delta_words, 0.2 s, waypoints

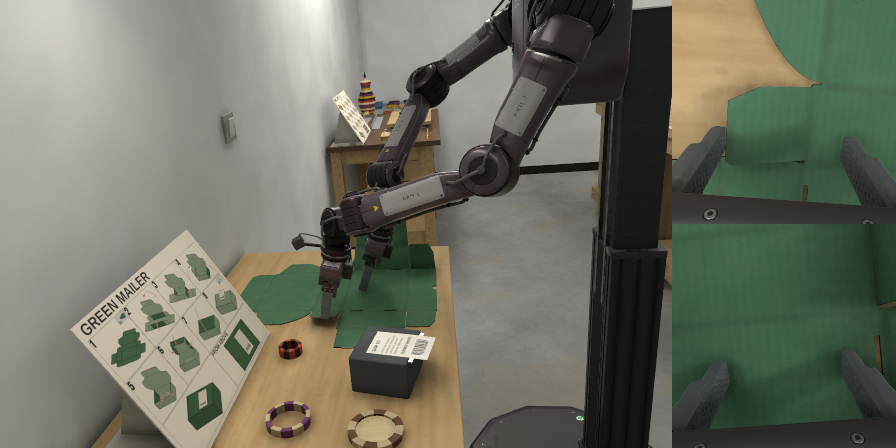R 12 622 1330, -34 94 6, 16 0 99, 87. L -81 599 1163, -22 97 6, 16 -3 99, 90. Base. Camera 639, -4 33 94, 99 11 0

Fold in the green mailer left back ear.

R right 4 down 14 away 2 tipright 1 open 1 L right 4 up 24 away 28 tipaway 1 close 2 B500500500
